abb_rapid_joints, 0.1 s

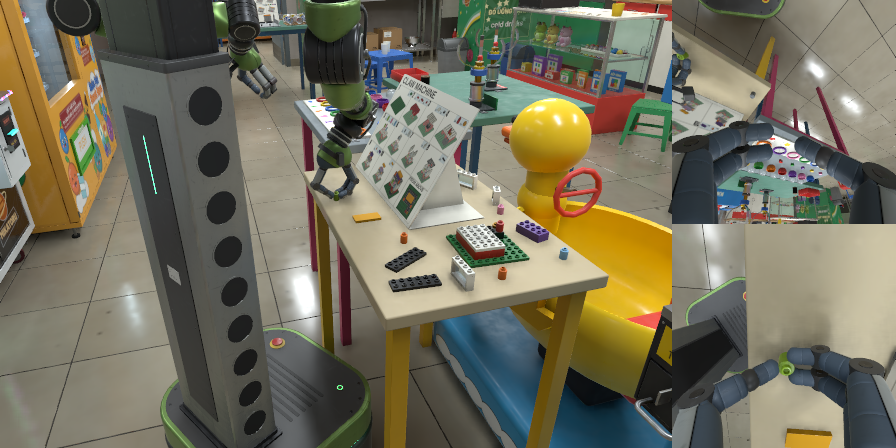R joints -34 -1 67 32 -92 49, 284 -11 9, -1 0 -100, 93 -36 -1, 7, tips 0 -13 130, 12 11 132, -12 11 132. L joints -31 -43 133 -48 -94 -51, 272 241 243, 42 3 -91, -1 100 3, 20, tips 0 19 130, 12 -18 131, -12 -18 131. Torso joints 778. Base. Camera -543 -845 542, 62 63 -46, 70 -71 -3
T_ROB_R: MoveAbsJ [-34.2,-1.3,67.5,32.2,-91.5,49.1], vmax, fine, tool0;
T_ROB_R: g_MoveTo 7.1;
T_ROB_R: Set_thumb [0.0,-12.9,130.2];
T_ROB_R: Set_index [11.5,11.4,131.6];
T_ROB_R: Set_middle [-11.5,11.1,131.6];
T_ROB_L: MoveAbsJ [-31.4,-43.1,133.1,-47.7,-94.3,-51.3], vmax, fine, tool0;
T_ROB_L: g_MoveTo 19.9;
T_ROB_L: Set_thumb [0.0,18.9,129.6];
T_ROB_L: Set_index [11.5,-18.3,131.1];
T_ROB_L: Set_middle [-11.5,-17.9,130.6];
Set_torso [778.0];
Set_base [0.0,0.0,0.0];

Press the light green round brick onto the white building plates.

T_ROB_R: MoveAbsJ [-34.2,-1.3,67.4,32.2,-91.5,49.0], vmax, fine, tool0;
T_ROB_R: g_MoveTo 0.0;
T_ROB_R: Set_thumb [0.0,-8.9,127.2];
T_ROB_R: Set_index [11.5,8.4,129.5];
T_ROB_R: Set_middle [-11.5,9.1,129.6];
T_ROB_L: g_MoveTo 20.4;
T_ROB_L: Set_thumb [0.0,19.4,129.8];
T_ROB_L: Set_index [11.5,-18.8,131.0];
T_ROB_L: Set_middle [-11.5,-17.6,130.5];
